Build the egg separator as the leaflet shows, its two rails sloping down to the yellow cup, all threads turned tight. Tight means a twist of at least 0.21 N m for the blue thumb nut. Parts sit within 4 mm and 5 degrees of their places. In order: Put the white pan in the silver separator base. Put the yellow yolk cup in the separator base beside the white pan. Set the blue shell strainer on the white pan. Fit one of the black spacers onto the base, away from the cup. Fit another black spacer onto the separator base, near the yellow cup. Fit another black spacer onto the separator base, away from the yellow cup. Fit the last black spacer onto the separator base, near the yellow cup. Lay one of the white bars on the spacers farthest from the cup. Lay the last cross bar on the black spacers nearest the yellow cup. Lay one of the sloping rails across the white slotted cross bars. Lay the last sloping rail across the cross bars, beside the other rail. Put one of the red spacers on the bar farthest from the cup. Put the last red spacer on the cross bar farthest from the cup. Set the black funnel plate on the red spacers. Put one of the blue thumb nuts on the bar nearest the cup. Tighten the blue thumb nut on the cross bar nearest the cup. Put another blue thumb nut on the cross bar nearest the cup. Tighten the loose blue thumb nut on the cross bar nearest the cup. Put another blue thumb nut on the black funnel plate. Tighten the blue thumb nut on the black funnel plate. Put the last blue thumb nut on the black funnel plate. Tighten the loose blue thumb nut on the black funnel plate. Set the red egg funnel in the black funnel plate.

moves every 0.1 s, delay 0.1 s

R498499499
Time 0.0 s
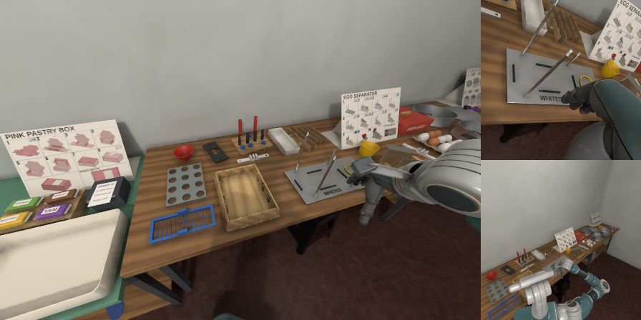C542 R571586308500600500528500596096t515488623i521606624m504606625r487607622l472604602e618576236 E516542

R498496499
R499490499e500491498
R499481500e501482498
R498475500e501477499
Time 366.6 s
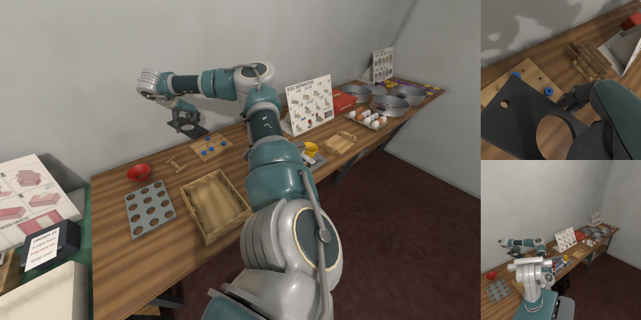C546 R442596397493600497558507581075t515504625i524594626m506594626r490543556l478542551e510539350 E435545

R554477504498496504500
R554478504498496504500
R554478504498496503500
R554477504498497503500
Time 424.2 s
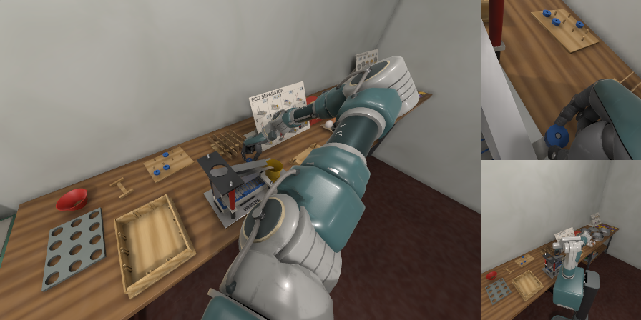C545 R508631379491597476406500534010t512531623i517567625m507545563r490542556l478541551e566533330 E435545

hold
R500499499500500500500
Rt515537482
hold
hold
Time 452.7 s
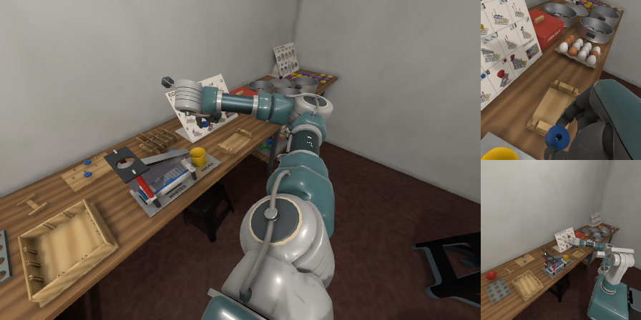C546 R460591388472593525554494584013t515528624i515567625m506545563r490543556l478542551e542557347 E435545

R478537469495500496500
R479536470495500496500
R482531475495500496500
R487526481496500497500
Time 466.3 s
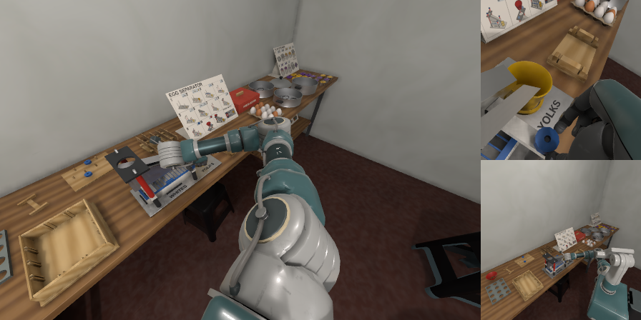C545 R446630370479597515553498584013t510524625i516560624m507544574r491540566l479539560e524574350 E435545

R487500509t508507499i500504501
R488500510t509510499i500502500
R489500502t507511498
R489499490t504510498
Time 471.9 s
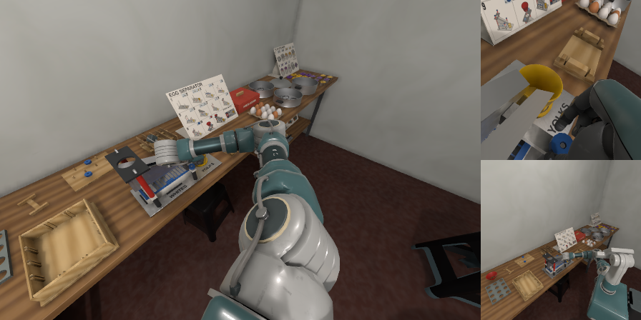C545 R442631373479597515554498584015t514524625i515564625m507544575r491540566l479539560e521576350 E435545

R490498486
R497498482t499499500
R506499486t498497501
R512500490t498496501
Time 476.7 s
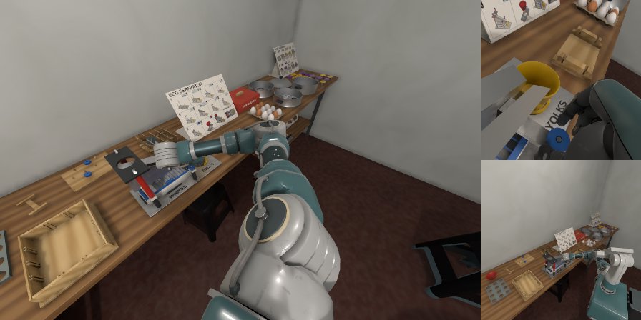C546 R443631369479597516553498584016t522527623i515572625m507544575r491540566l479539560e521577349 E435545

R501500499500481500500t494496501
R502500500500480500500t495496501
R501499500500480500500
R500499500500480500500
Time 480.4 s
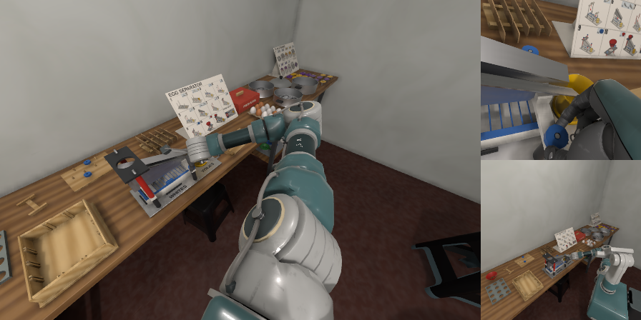C546 R444631368474597497483498598011t515529624i515566625m507544566r490540559l479539553e541561347 E435545

R501499496500521500500
R500499496500521500500
R500499496500520500500i507462481m500501499r499501499l500501499
R501500496500520500500
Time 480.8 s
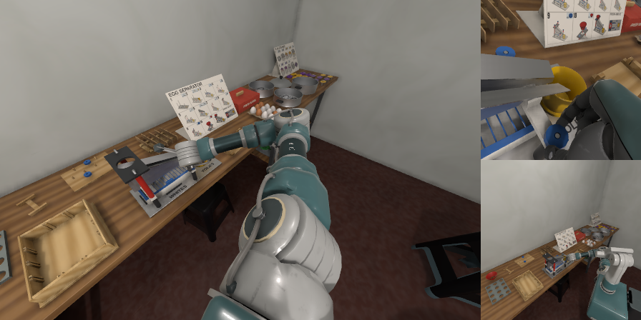C546 R444631368474596505511498599010t516529624i515566625m507544563r490541557l479540552e535567348 E435545

R501500496500516499500
R501499497500509499500i507461480r500502499l500501500
hold
hold
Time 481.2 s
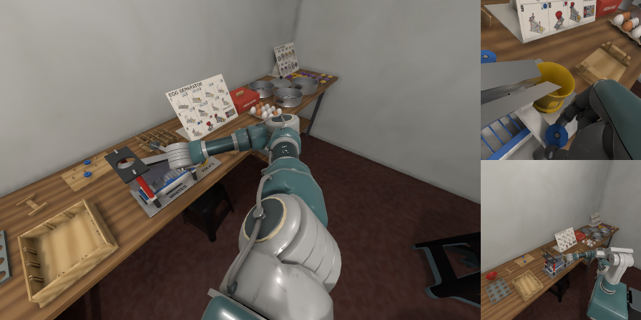C546 R444631368476597509528498596011t516530623i516566625m507545563r490543556l478541551e530571349 E435545

R501499497500508500500
R500499496500516500500e483509501
R500499496500520500500e479510501
R500499496500520500500
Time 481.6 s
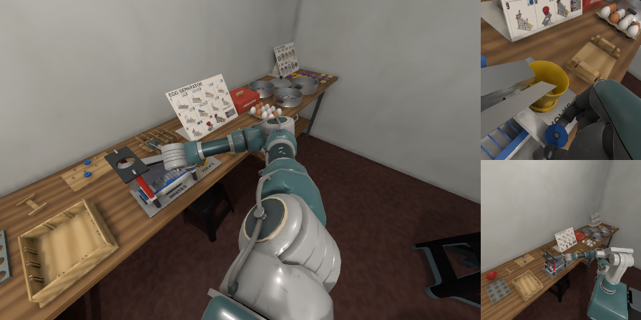C546 R444631368477597513541498591011t517530624i515566625m507545563r490543556l478542551e527574349 E435545

R500499496500520500500
R500499496500520500500
R500499496500520500500e480506500
R500499496499519500500e480503500
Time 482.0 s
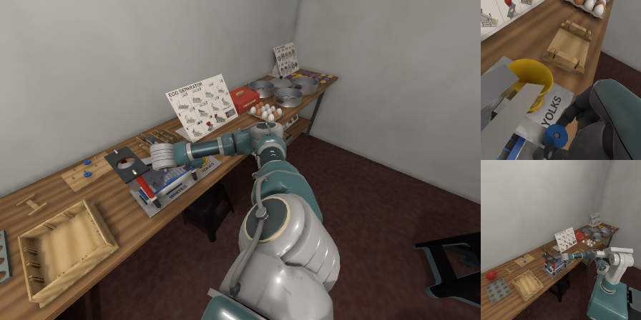C546 R444631368481596519564498577011t517529624i515566625m507545563r490543556l478542551e519578349 E435545

R500499496499513499500e486501500
hold
R501499496500501500500
Rt501535483
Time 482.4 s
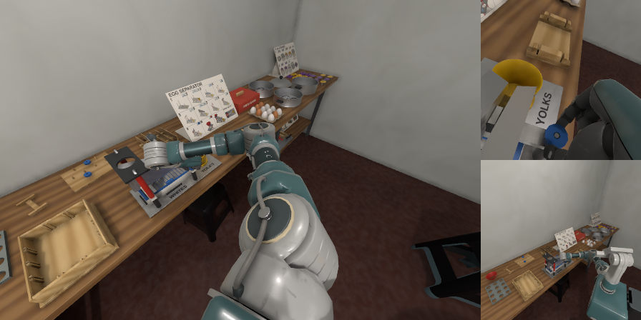C546 R444631368485597521575498566011t517529624i515566625m507545563r490543556l478542551e513578349 E435545

hold
R500499498
hold
R501499498
hold
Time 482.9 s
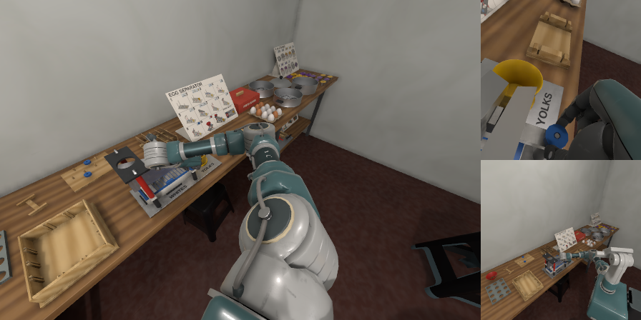C546 R444631368484597521575498566011t516530623i515566625m507545563r490543556l478542551e513579349 E435545

R500499499
hold
hold
hold
R501499498t500526490i505471488
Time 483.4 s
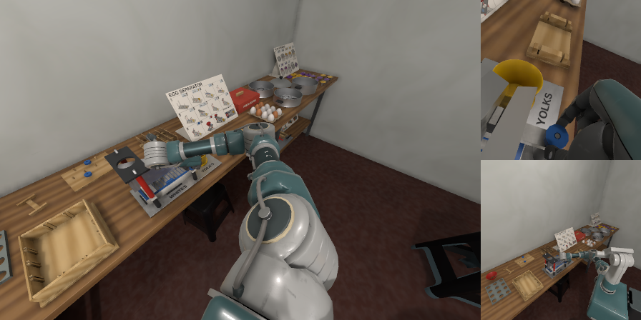C546 R443631369484597521575498566011t516529623i515566625m507545563r490543556l478542551e513579349 E435545

Rt500508498i502491498
Rt500499500i499501500
Rt500499500
Rt500499500i499501500
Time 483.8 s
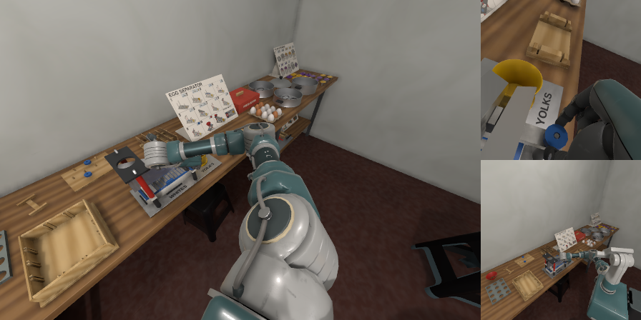C546 R444631369484597520575498566014t516527624i516568625m507545563r490543556l478542551e513579349 E435545

Rt500499500i500501500
Rt500495500i500504500m500499502r500499502l500499501
Rt500495500i500505500m500499506r500498503l501498503
Ri500503500m500498507r500498507l501498506
Ri500499500m499499507r500500504l500500504
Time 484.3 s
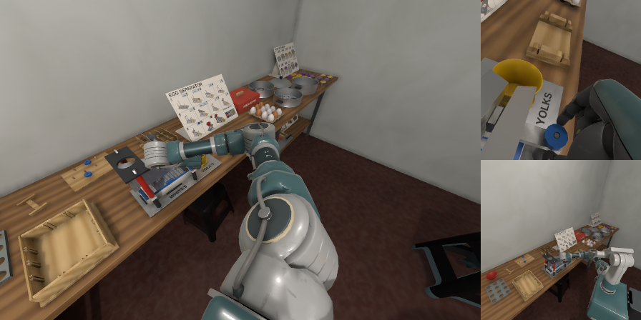C546 R444631369484597520575498566021t516522624i515573625m507544567r490542558l478540553e513579349 E435545

R500499499500498500500m499500505r500500502l500500502
R501499498500492500500i500499500m500501504r500500502l500500502
R502499497500485500500m500500502
R502499497500481500500t500500501r500500502
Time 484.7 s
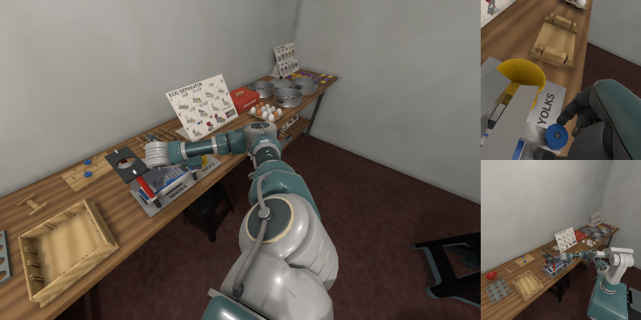C546 R444631368483597519570498572021t516521624i515572625m506543573r490541563l478540557e514578349 E435545

R501499499500480500500m500500501r500500502l501500501
R501499500500480500500l501500501
R501499500500480500500r500499501
R501499499500480500500r500499501l500499501
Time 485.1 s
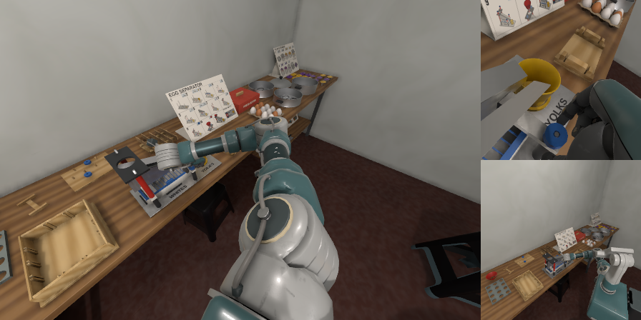C546 R444631368479597514547498588021t516521625i515572625m506543574r490541565l479540559e522574350 E435545

R501499499500480500500
R501499500500480501500
R501498500500480501500
R501499500500480500500
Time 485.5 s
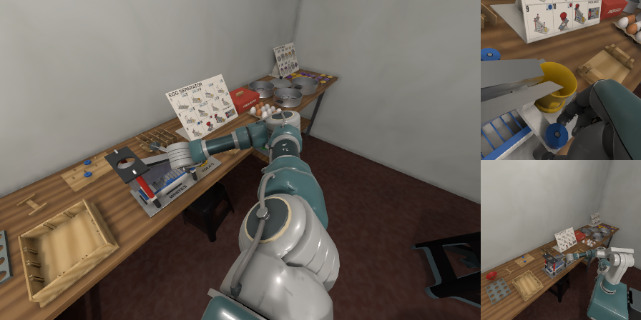C546 R444631368476597507521498598021t516521625i515572625m506543574r490540566l479539560e530569349 E435545

R501499500501481500500
R500499500500481501500
R500498500500480501500
R500498500500480500500
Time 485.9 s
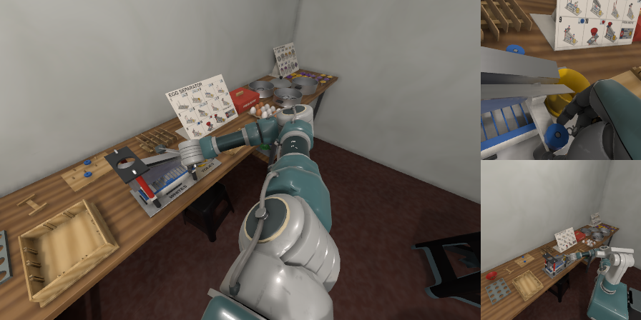C546 R443631368474597500494498600021t516521625i515572625m506543574r490540566l479539560e537564348 E435545

R501499499500482500500
R501499499500489500500
hold
hold
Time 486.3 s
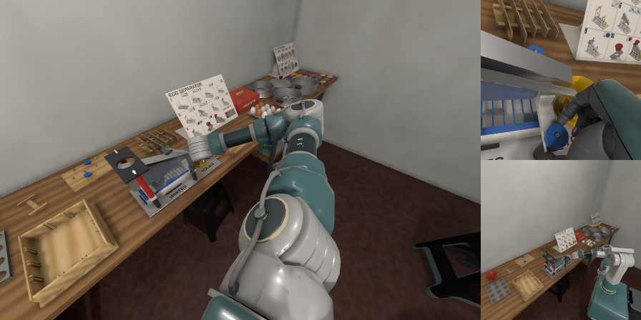C546 R443631368475597495473498596021t516521625i515572625m506543574r490540566l479539560e542560347 E435545

Rt500502500
R500499499t500507500i500494500
Rt499513500i500488500
Rt499508500i500488500
Rt500508497i501492497m500500499r500500499l500501499
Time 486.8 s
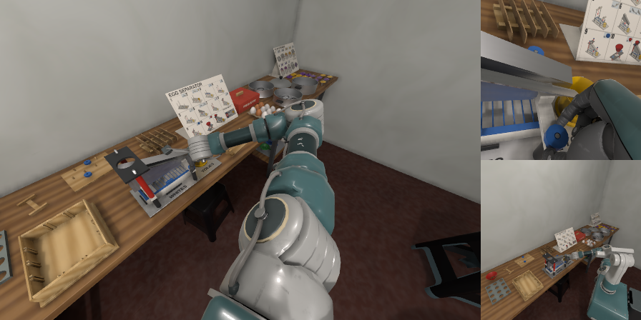C546 R443631368475597495473498596013t515528625i515568626m506543574r490540566l479539560e542560347 E435545

R500500498t502523491i504478491m500500497r500500497l501501498
Rt504534484i506467484l501500497
Rt505536482i507464482m500500497r500500497l501500497
Rt504536482m500500497r500500497
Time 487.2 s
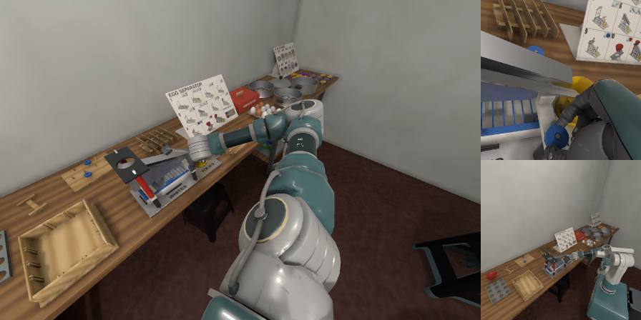C546 R443631368475597495474498596010t515530624i515566625m507543572r490540564l479539558e542560347 E435545

Ri506463481m500500497r500500497l500500498
Rm500500497r500500497l500500498
Rm500500497l500501498
Rt505536483m500500497r500501497l500501498
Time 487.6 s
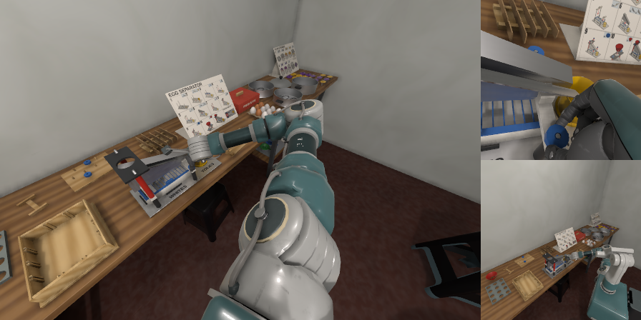C546 R443631368475597495474498596009t515530624i515566625m507544568r490540560l479539555e542560347 E435545

hold
R500497498m500500497l500501498
Rm500501498r499501499
hold
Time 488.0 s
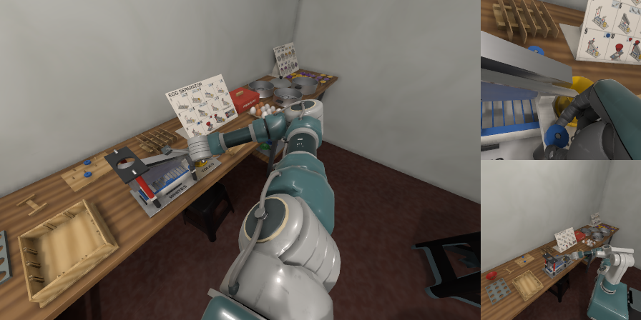C546 R443631368475597495474498596009t515530624i515566625m507544565r490541557l478541552e542560347 E435545

hold
R500497498500508501500m500501499r500501499l500501499
R500498497500515501500
R500498497500519500500
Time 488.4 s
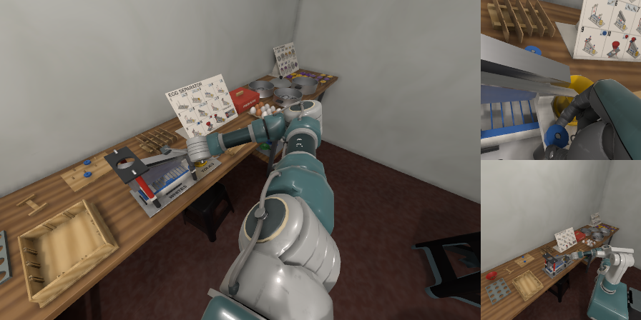C546 R443631368474597497480498598010t514530624i516566625m507545563r490542556l478542551e541561347 E435545

R500498497500520500500
R501498497500521500500
R501498496500521499500t510535483r500501500
R501498496500520499500
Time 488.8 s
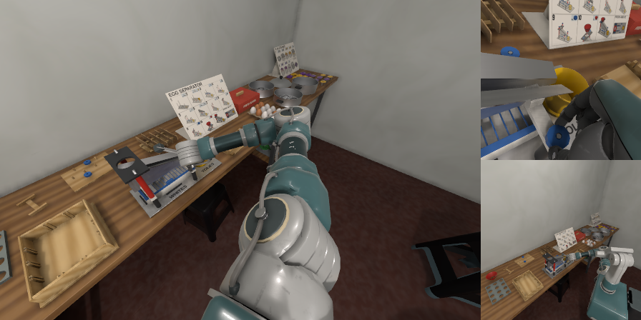C546 R443631368474597504507498600010t511531623i516566625m507545563r490542556l478542551e536565348 E435545

R501498496500519499500
R501498496500513500500
Rt511535483
hold
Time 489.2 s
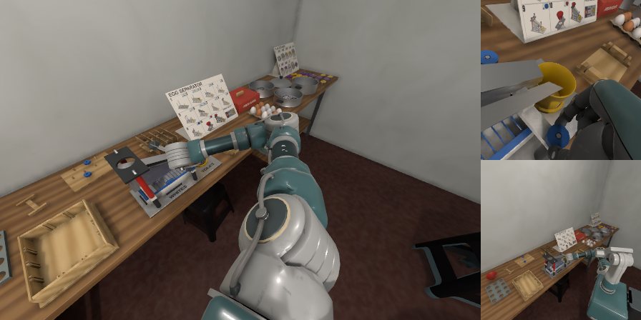C546 R443631368476597509528498596010t512531623i516567625m507545563r490543556l478542551e529570349 E435545

hold
R500498496500508500500
R500498496500515500500
R499498496500520500500
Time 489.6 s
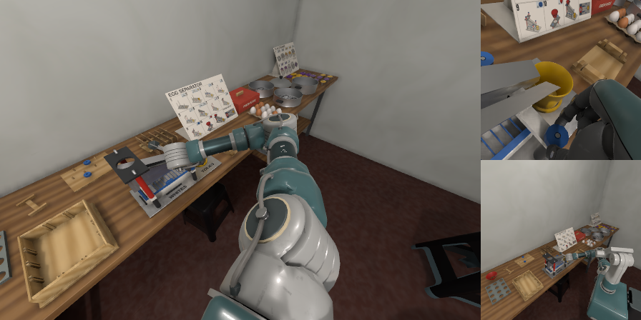C546 R443631368476597511535498594010t514531623i516567625m507545563r490543556l478542551e528571349 E435545

R500497496500520500500
R500497496500521500500
R499497496500521500500e479507500
R499497496500521500500
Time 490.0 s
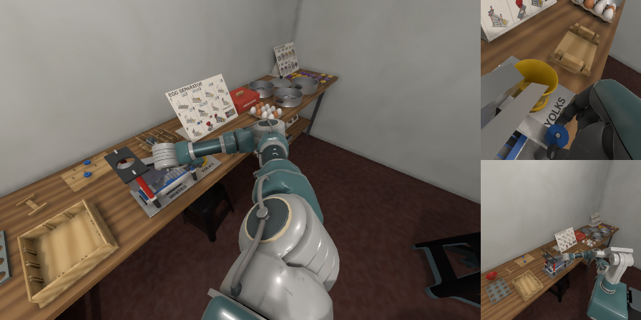C546 R443631368480597517559498581010t513531623i517567625m507545563r490543556l478542551e520576349 E435545

R499497495500519500500t512535483
R500497495500513500500
hold
hold
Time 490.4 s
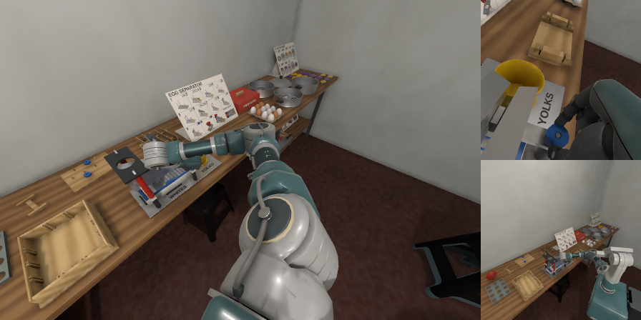C546 R443631368483596521575499567009t512531623i517567625m507545563r490543556l478542551e513578348 E435545

R501499498500500500500
Rt513535482i505463481
hold
hold
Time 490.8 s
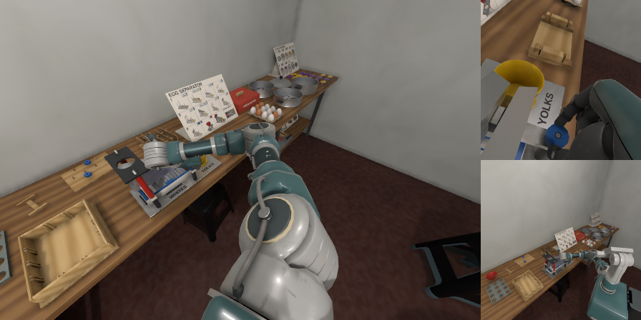C546 R443631368483596521574499567010t513531623i517567625m507545563r490543556l478542551e513578349 E435545

R500499499500500500500t514535483
hold
hold
hold
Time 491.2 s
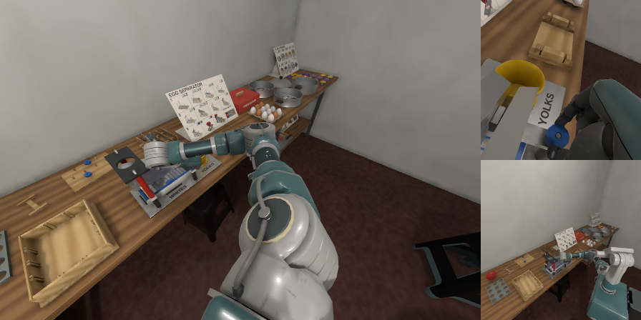C546 R443631369483596521574498567010t513531623i517566625m507545563r490543556l478542551e513578349 E435545

Rt515536482i506464482
R500499499500500500500
hold
hold
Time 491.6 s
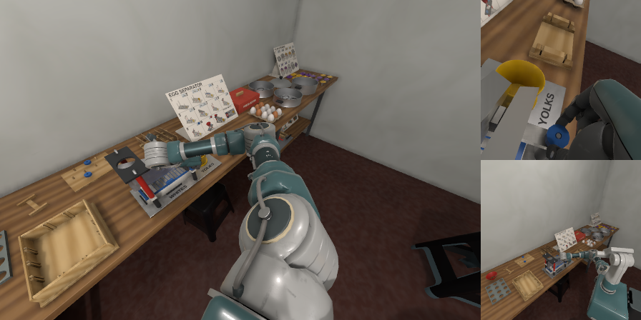C546 R443631369483596521573498568010t514531623i515566625m507545563r490543556l478542551e513578349 E435545

hold
Rt509523492i504477492
Rt501504499i500496499
Rt500499500i500501500
Rt500499500i499501500
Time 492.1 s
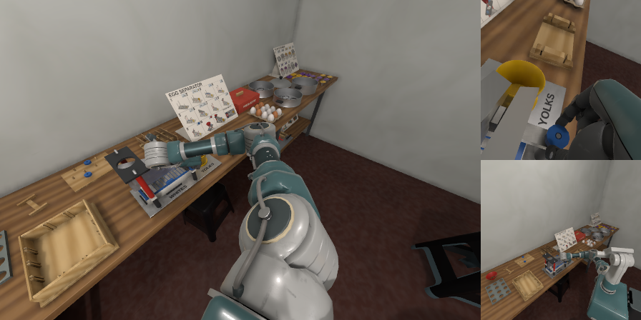C546 R443631369483596521573498568012t514530624i515568625m507545563r490543556l478542551e513578349 E435545

Rt501498500i500501500
Rt501498500i500501500
Rt501493500i500504500m500499503r500498502l500498502
Ri500505499m500498507r500497504l500499503
Ri500503500m500498507r500498507l501498506
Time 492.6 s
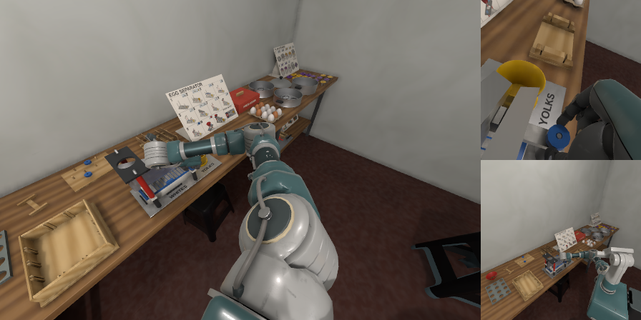C546 R443631369483596521574499568017t515526624i515571625m507545563r490543556l478542551e513578349 E435545

Ri500499500m500500507l501500504
R501499498500498500500r500500504l500500502
R501498497499492500500t500500501m499500503r500500502l500500502
R502497496500485500500i500499500r500500502
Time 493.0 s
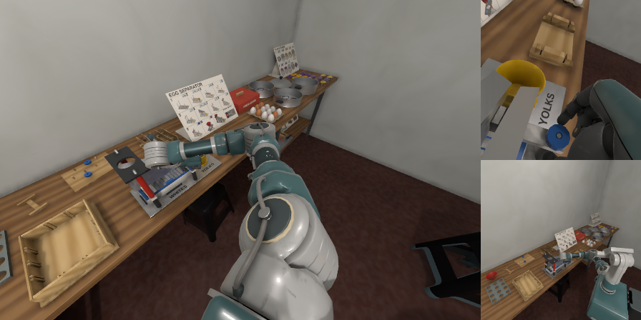C546 R443631369483596520573499568021t515522624i515573625m507544572r490540563l478540556e513578349 E435545

R502497497500481500500m500500501r500500502
R502498499500480500500l500500501
R501499500500480500500
R501500500501480500500m500500501
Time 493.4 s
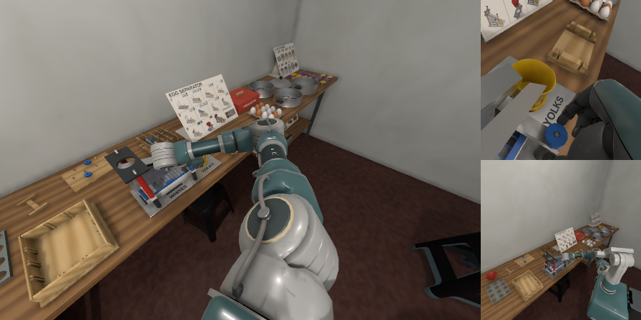C546 R443630368479597515555499583021t515522625i515572625m506543574r490540566l478540558e520575350 E435545

R501499500501480500500l501499501
R501499500500481500500
R501499500500481500500
R501499499500480500500
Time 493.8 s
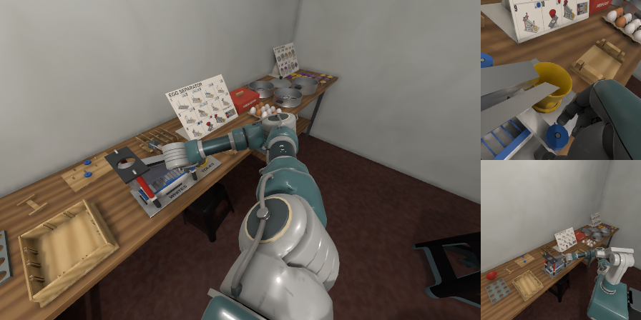C546 R443630368476597510530498595021t515522625i515572625m506543574r490540566l479539559e528570350 E435545

R502499500500480500500
R502499500500480500500
R501499500500480500500
R500499500500480501500
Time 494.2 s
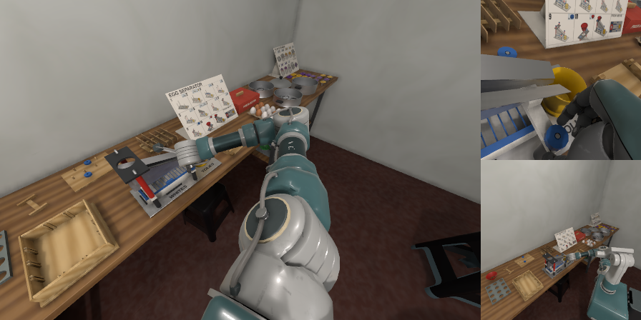C546 R443631368475597502503498600021t515522625i515572625m506543574r490540566l479539559e536565349 E435545

R500499500500480501500
R501499500500483501500
R501498499501491500500
hold
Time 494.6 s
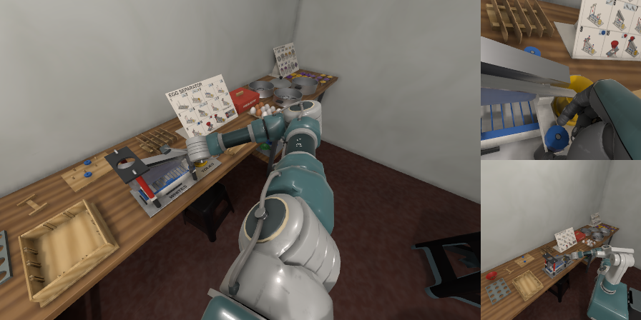C546 R443631368474597495476498597021t515522625i515572625m506543574r490540566l479539559e541560347 E435545

hold
hold
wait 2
R501500499
hold
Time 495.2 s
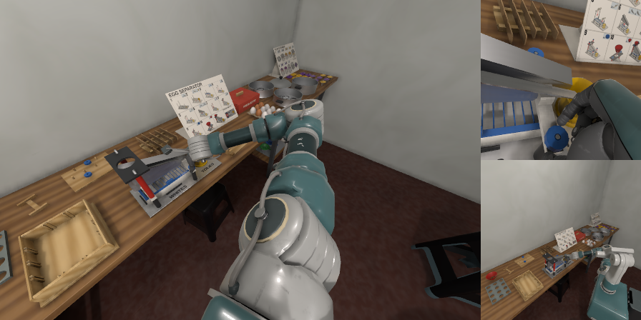C546 R443630368475597496474498596021t515522625i515572625m506543574r490540566l479539559e542560347 E435545

R501501499
hold
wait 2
Rt500505500i500496500
R500499498499499500500t500511500i500490500
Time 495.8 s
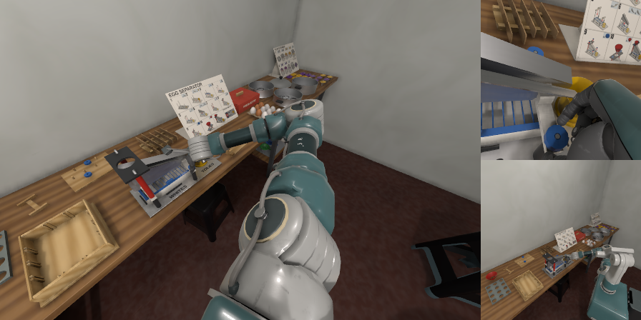C546 R443631368475597496474498596021t515522625i515572625m506543574r490540566l479539559e542560347 E435545

Rt500512500i501488500
R500499499500500500500t501504499i501496499
R501499498t502517493i503482493m500500498r500500498l500500498
Rt503532486i505469486m500500497r500500497
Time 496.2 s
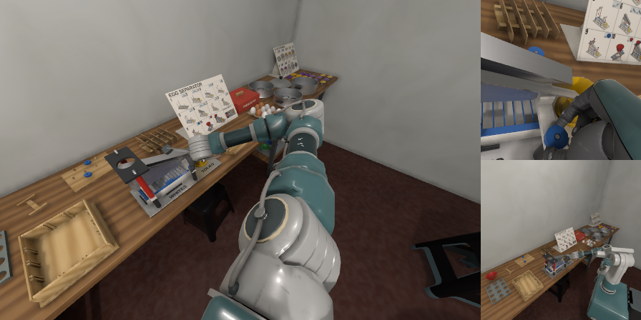C546 R443631368475597495473498596012t515528625i515568626m506543574r490540566l479539559e542560347 E435545

Rt504537482i507463482m500500497r500500497l501500497
R500498498i506463482m500500497r500500497
Rt503538482i506461481m500500497r500500497l501501498
Rt503534484i507464483m500500497r500500497l500500498
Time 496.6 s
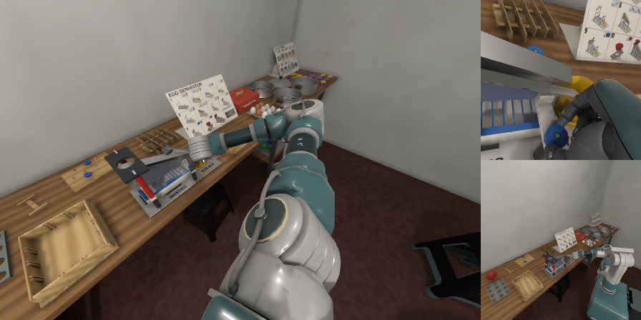C546 R443631368475597495474498596009t516530624i515567625m507543571r490540563l479539556e542560347 E435545

Rt502527489i505471488m500500497r500500497l500500498
Rt501519493i504479493m500500497l500500498
R500498498500501500500t500521493i502477492m500500497r500501497l500501498
R499498497500507500500t500525490i500473489m500500497l500501498
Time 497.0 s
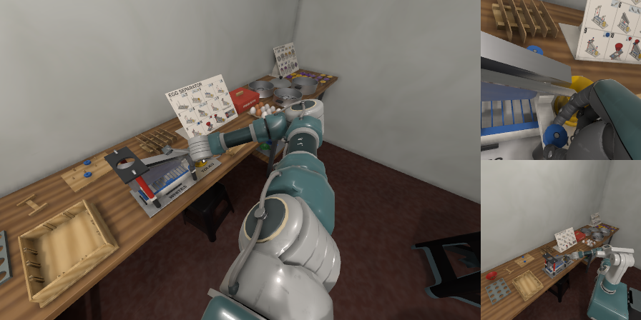C546 R444631368475597495474498596010t517530624i519567625m507543567r490540559l479540554e542560347 E435545

R500498497500514500500t502529488i504470487
R501498497500519500500t504533486i506466485m500501498r499501499l500501499
R501499497500520500500t506536483i507463482
R501499496500520500500t508537482i508462481m500501499r500501499l500501499
